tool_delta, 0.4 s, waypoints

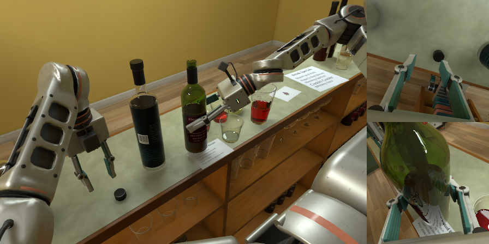R 1 428 606, -86 50 -11, -10 4 99, 72. L -242 464 415, 1 100 -1, 74 0 68, 52. Camera 568, -3 59 81, 100 5 0

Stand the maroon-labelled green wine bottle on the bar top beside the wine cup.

R485510527498501496490 L499500499
